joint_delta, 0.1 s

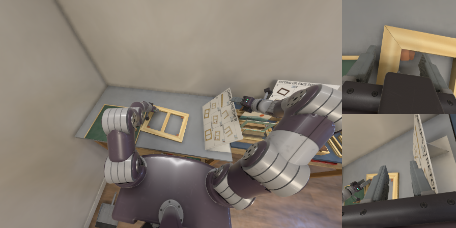R joints 35 15 32 95 -99 -46 -90, 525 -316 348, 69 39 -62, 4 -87 -50, 40. L joints 12 52 77 10 49 15 -66, 601 263 42, 53 -8 -84, -16 -99 0, 81. Torso joints 878. Base. Camera 13 10 882, 55 9 -83, 15 -99 0

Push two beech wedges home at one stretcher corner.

L499507497496502499499500 B500500500
